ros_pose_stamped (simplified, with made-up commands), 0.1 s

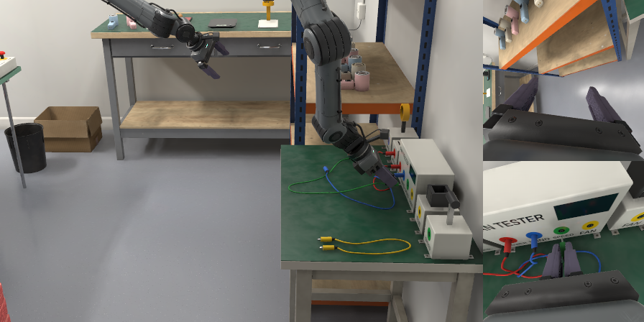R 290 -492 57, 54 -45 -71, -64 -77 0, 11. L 212 269 258, 71 0 -71, -66 -35 -66, 94. Base. Camera -935 -1464 833, 53 74 -42, 81 -59 -2
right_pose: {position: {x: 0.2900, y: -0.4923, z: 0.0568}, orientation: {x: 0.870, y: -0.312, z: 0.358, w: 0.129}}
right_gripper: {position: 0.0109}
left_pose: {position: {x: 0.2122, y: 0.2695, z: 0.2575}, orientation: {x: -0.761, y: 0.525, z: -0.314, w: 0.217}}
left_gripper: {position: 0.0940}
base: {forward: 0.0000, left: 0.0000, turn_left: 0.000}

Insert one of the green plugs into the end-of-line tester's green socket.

right_pose: {position: {x: 0.2960, y: -0.4991, z: 0.0578}, orientation: {x: 0.870, y: -0.312, z: 0.359, w: 0.129}}
right_gripper: {position: 0.0000}
left_pose: {position: {x: 0.2123, y: 0.2694, z: 0.2575}, orientation: {x: -0.761, y: 0.525, z: -0.314, w: 0.217}}
base: {forward: -0.0001, left: 0.0000, turn_left: 0.000}
